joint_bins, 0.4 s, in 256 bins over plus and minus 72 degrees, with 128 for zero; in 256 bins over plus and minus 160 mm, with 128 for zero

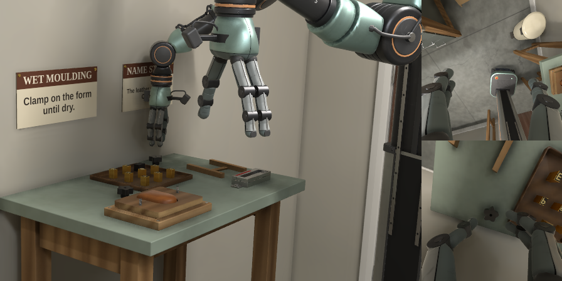R joints -23 56 66 68 -55 -73, 253 -634 76, 1 0 -100, 66 75 1, 48, tips 0 -34 145, 12 32 147, -12 32 147. L joints 33 -3 82 -3 -115 90, 569 213 295, 0 0 -100, 0 -100 0, 126, tips 0 75 145, 12 -74 147, -12 -74 147. Torso joints 945. Base. Camera 1120 1072 469, -51 -84 -20, -86 51 5

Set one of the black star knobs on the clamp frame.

137 121 117 123 127 121 99 128 128 128 128 128 128 128 128 128 128 128 128 128 128 128 255 128 128 128 128 128 128 128 128 128 128 128 128 128
